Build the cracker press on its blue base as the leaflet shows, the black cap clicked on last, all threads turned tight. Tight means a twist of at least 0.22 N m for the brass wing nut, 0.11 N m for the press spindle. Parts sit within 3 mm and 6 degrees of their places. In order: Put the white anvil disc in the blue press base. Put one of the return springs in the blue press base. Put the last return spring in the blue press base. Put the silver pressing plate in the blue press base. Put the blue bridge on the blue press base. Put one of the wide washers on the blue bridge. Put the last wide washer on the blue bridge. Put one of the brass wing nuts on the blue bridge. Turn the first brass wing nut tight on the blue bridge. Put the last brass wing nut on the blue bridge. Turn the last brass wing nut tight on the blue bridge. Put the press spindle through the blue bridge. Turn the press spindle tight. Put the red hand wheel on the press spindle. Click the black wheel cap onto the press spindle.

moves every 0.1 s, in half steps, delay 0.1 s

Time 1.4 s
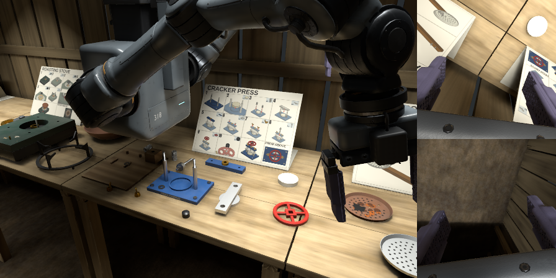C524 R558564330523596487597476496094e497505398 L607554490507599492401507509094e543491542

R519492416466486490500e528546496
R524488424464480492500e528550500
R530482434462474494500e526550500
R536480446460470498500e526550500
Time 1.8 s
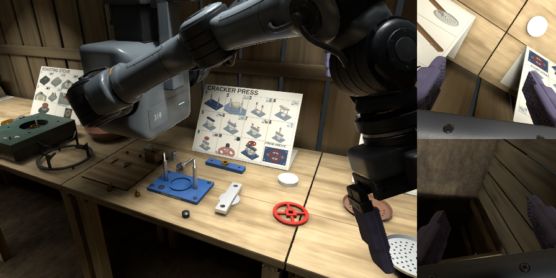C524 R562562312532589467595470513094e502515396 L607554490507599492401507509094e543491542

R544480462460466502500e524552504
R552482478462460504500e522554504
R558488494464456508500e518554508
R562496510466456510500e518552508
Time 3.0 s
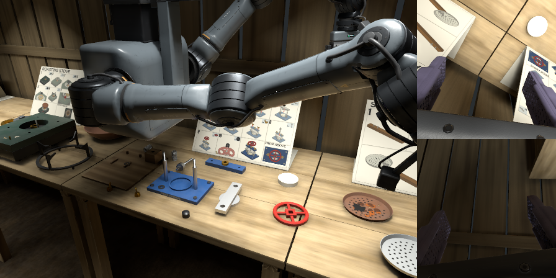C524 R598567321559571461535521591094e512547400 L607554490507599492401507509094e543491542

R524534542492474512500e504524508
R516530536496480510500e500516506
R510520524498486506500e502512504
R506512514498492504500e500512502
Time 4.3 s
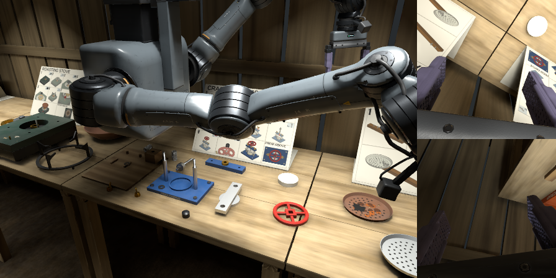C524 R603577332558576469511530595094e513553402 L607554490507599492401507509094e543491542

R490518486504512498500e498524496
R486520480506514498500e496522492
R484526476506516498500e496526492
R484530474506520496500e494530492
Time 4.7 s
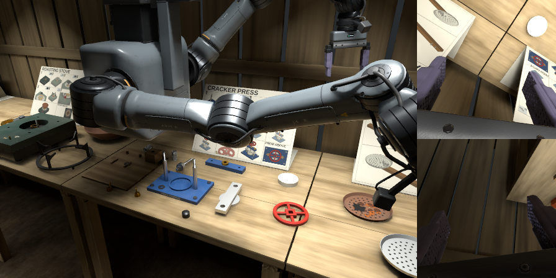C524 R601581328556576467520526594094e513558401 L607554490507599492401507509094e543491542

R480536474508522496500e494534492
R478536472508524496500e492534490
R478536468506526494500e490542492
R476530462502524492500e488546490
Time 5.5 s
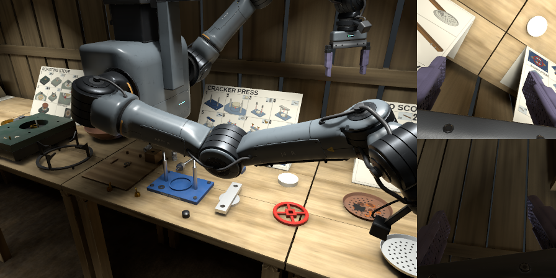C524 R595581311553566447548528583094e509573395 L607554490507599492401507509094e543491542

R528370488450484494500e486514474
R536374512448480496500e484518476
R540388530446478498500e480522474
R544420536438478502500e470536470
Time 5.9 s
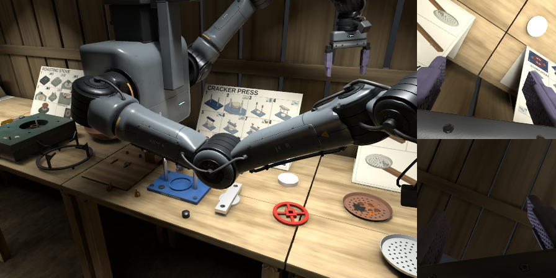C524 R602553310563541434540556573094e505575389 L607554490507599492401507509094e543491542

R548462542428478502500e462554468
R558502562426474502500e454564470
R565534596428464502500e446566468
R553532616432454502500e438554456
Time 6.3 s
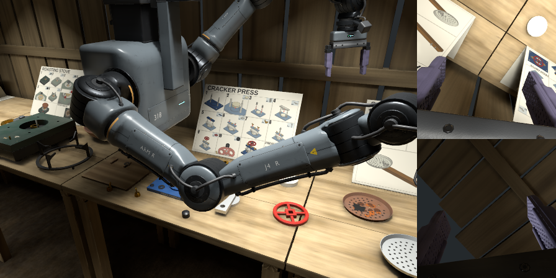C524 R613547323575506434528587540094e498585382 L607554490507599492401507509094e543491542

R517488604442456500500e434522436
R485448584452462500500e437490422
R471448578458466504500e435472418
R463478582460466510500e429468422
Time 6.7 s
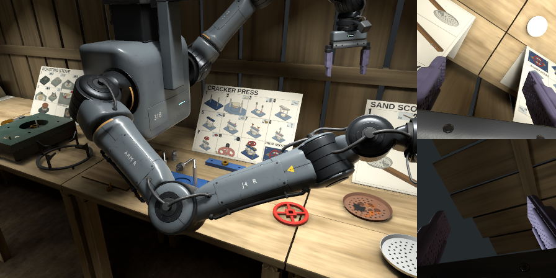C524 R615543345591485462520598508094e485590370 L607554490507599492401507509094e543491542

R455516584464466516500e424468428
R447548582466468522500e418464433
R440578574470470530500e416460439
R428602564476470534500e414458447
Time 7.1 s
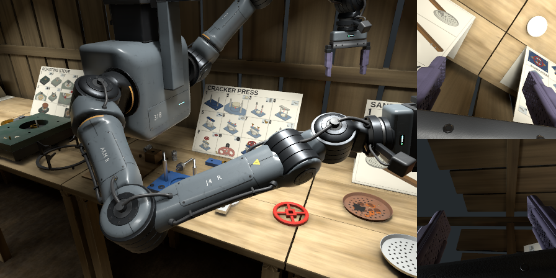C524 R605550363599492489506599484094e468583353 L607554490507599492401507509094e543491542

R414624551480474540500e408458453
R398638543484478544500e406456461
R382646533488480546500e404456469
R366650531490482550500e408456477
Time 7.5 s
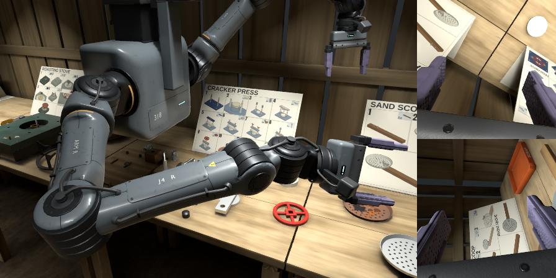C524 R584579374597522506480593470094e448574343 L607554490507599492401507509094e543491542

R370632549488478550500e432452484
R406586569484472540500e480454492
R442546572480470532500e516458494
R454530564478472528500e530460496
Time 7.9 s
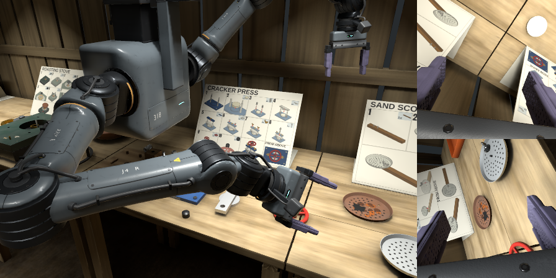C524 R560604386583554517458579455094e434565339 L607554490507599492401507509094e543491542

R452526548476474526500e530458498
R448526536476476526500e526460498
R446524522476480524500e522456500
R444524510476482524500e518458502 Le500502500
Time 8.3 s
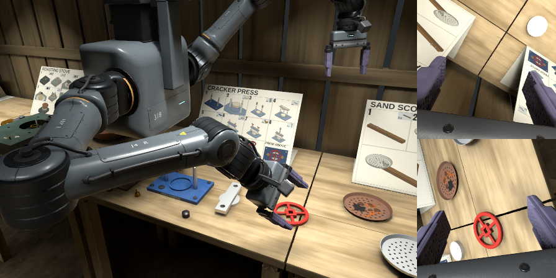C524 R548610395567572519455560434094e440556339 L607554490507599492401507509094e543491542

R444522498476484522500e514462502
R446518490476488522500e510460502
R448514484476490520500e516460506
R450512482478490518500e510464506
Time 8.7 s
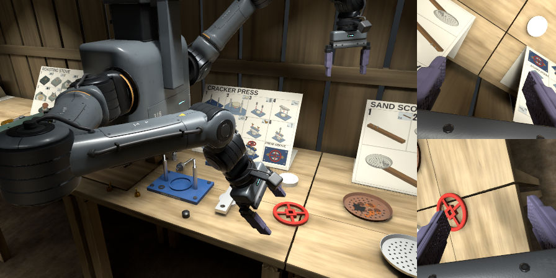C524 R536615394552585511455539420094e443547339 L607554490507599492401507509094e543490543

R452508476478494518500e508470504
R456504474480496516500e508468506
R462502474482496514500e506468506
R464500474482496514500e504472504
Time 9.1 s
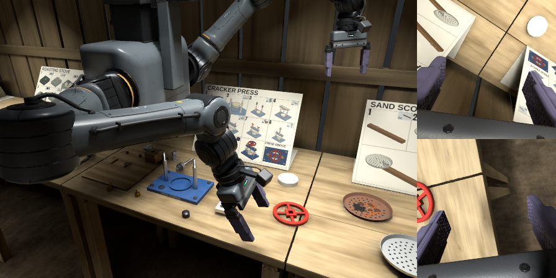C524 R525616389541591499455519413094e444540340 L607554490507599492401507509094e543491542

R468498476484498512500e504478504
R472498478488498510500e500482504
R476498480490498508500e498482504
R482498484490500506500
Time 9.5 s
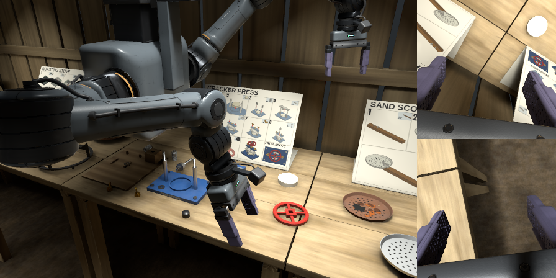C524 R518616383534594490456506410094e444535341 L607554490507599492401507509094e543491542

R486498488492500506500
R492498492
R496500496
hold
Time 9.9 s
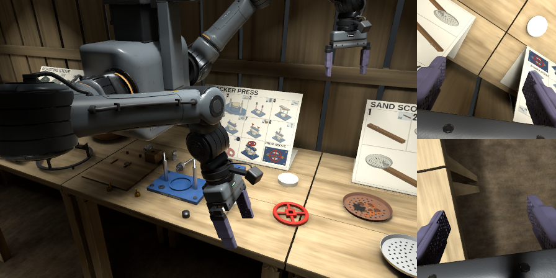C524 R516615381531594485456501410094e444533342 L607554490507599492401507509094e543491542

R500500500
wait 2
B500498503
B498489513
B496475528
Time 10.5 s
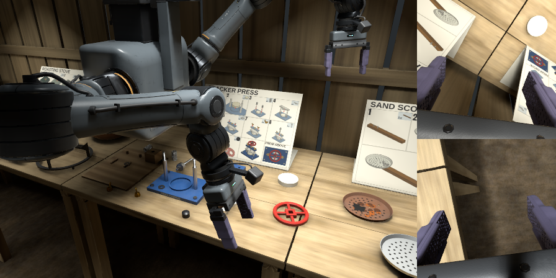C524 R516616381531594486457501410094e444533341 L607554490507599492401507508094e543491542

B495461544
B495450555
B494445562
B494444564
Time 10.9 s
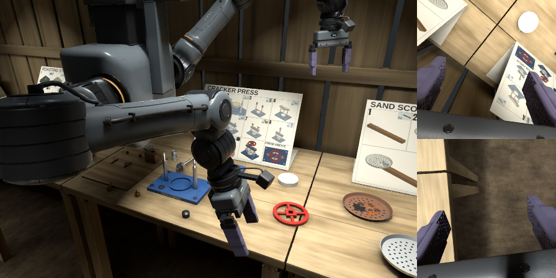C524 R521616375533594490470500405094e453533328 L595554497508599493400507494094e526491540

B494448560
B495455550
B496467537
B498481522
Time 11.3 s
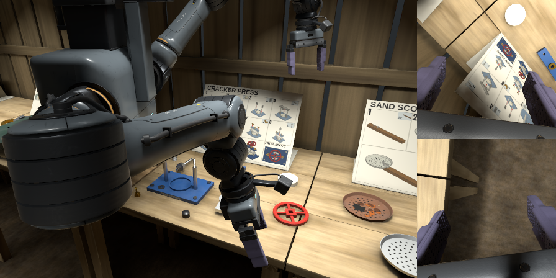C524 R526615370534594496487500401094e470533312 L579554502509599494403507477094e503491533

B499494509
B499499506
B498498512
R500500500498500499500 B497494521
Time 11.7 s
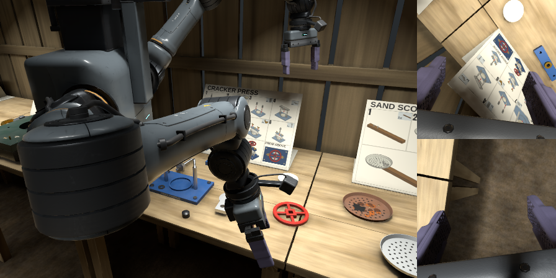C524 R528616371534594497491501400094e474533308 L575554505509599495404507473094e497491531

B495490530
B494488538
R499500497 B493486545
B492484551
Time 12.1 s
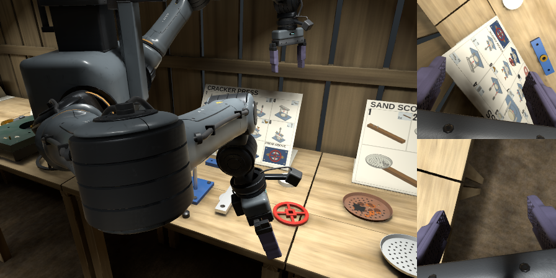C524 R533616377534594500501500400094e484533310 L566554515510599495407507464094e487491533

B491482557
B491481562
B490480567
B489478571
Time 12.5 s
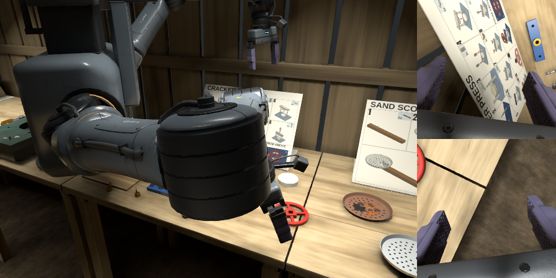C524 R539616389534594506519500402094e502533314 L546554531510599497415507447094e466491535

B489477574
R499500499 B489476577
B489475579
B488475580
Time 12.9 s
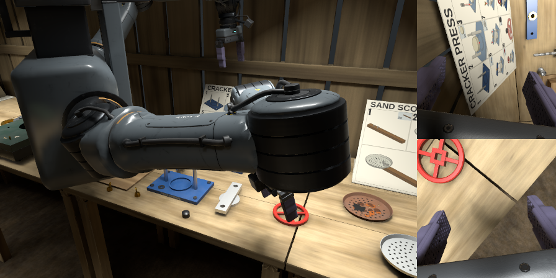C524 R543616406531594514541500409094e524533324 L517554546511599500430507429094e439491531

B488475580
B489476580
B489476579
B489477576
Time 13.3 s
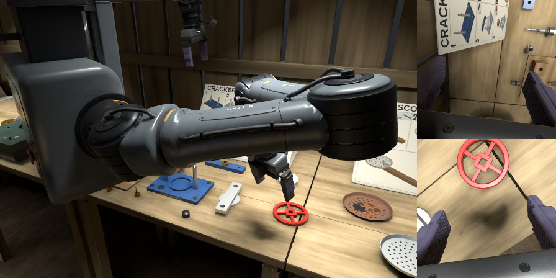C524 R543616424527594521563500422094e545533340 L483554553511599502450507414094e411491519

B489477573
B490479569
B490480565
B491482560
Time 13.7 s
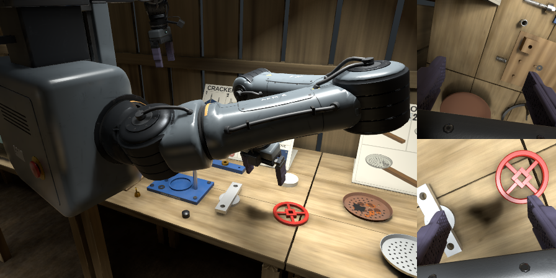C524 R539616440521594527579500438094e560533360 L451554552510599505470507405094e388491503

B492484554
B493485547
B494487540
B495490533
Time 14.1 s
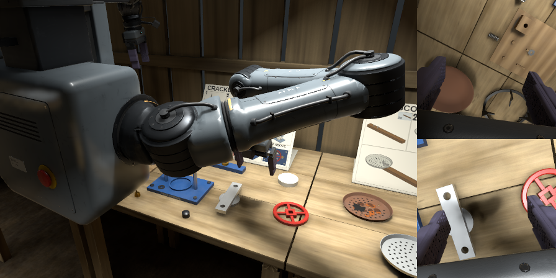C524 R534616451517594530587500452094e569533376 L430554548509599506486507401094e375491488

B496493527
B497495519
B498497510
hold
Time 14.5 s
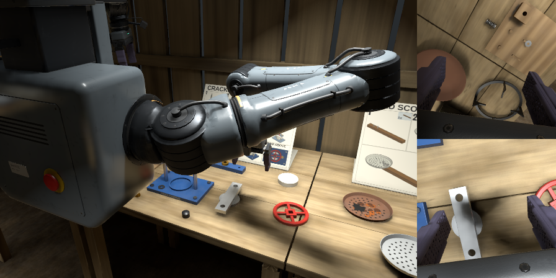C524 R531616455515594531591500458094e571533385 L420554544508599507493507401094e369491479

hold
hold
R500496500 L500496500
R500486500e500486500 L500486500e500486500
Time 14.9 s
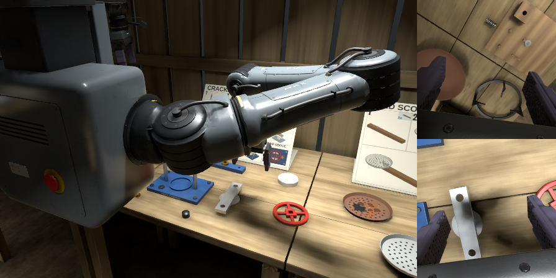C524 R531615455515594531591500458094e572533385 L420554544508599507493507400094e369491479

R500474500e500472500 L500474500e498472500
R500464502e500462500 L500464500e498464500
R500456500e500460500 L500456500e502460498
R500450500e500456498 L500450500e504456498
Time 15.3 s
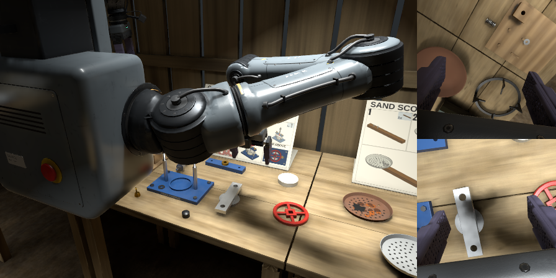C524 R531609455514594531591500458094e572527385 L420548544508599507493507400094e369486479

R500452500e500456498 L500452500e504456498
R500458500e500458500 L500458500e502458500
R500460500e500460500 L500460500e500460500
R500460500e500460500 L500460500e500460500
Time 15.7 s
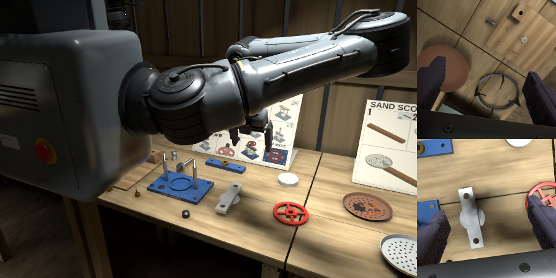C524 R531598455515594531591500458094e572518385 L420537544508599507493507400094e369476478

R500462500e500462500 L500462500e498462500
R500462500e500460500 L502462500e500460500
R500460500e500460500 L502460500e500460500
R500458500e500460500 L500458500e500460500
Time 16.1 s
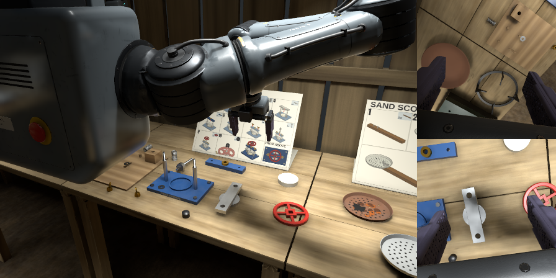C524 R531589455515594531591500458094e572509385 L420528544508599507493507400094e369467478

R500460500e500460500 L500460500e498460500
R500460500e500458500 L500460500e500458500
R500460500e500458500 L500460500e500458500
R500460500e500460502 L500460500e498460500
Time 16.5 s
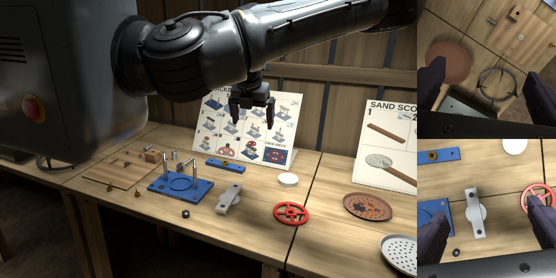C524 R531580455515594531591500458094e572500385 L420519544508599507493507400094e370458478

R500460500e500460502 L500460500e498460500
R500462500e500460502 L500462500e498460500
R500468500e500462502 L500468500e496462502
R500478500e500470502 L500476500e494472504
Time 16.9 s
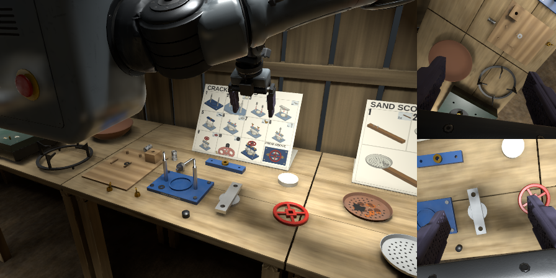C524 R531571455515594531591500458094e572490385 L420510544508599507493507401094e369448478

R500488500 Le496486502
L498498500
hold
hold
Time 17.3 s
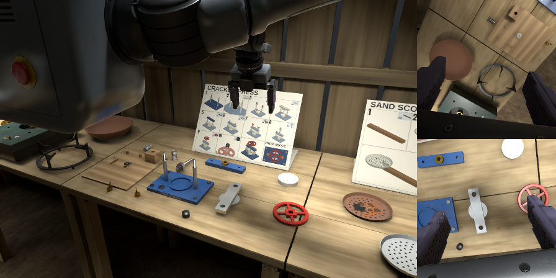C524 R531569455515594531591500458094e572486385 L420508544508599507493507400094e368445479

hold
R500510500 L500512494500494498500
R500524500 L500530486502486498500
R500542498 L499558474504474498500
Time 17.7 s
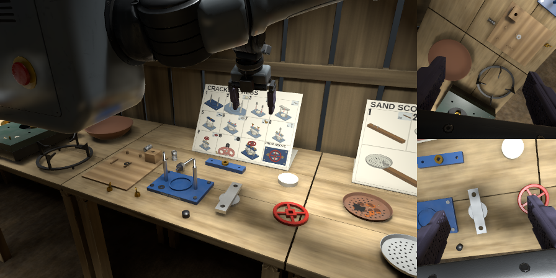C524 R531571455515594531591500458094e572487385 L420510543509599507497508400094e367445479

R502554498 L497578462504464494500
R500552498 L495592454504458492500
R500538500 L498598452504456490500
R502524498 L498602452504454490500e448548514
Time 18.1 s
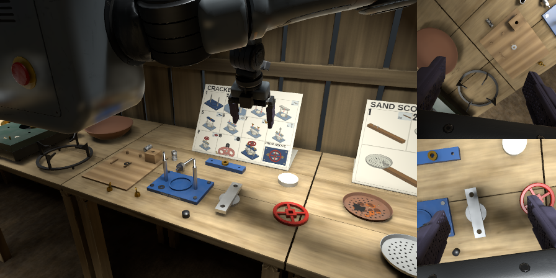C524 R531582455514594531591500458094e572492387 L419529535509599514525511404094e353453482

R500514500 L498600452504454490500e460544513
R500506500500502500500 L498600450504454488500e463560521
L498602450504454486500e471566525
L498602452502454486500e481558523
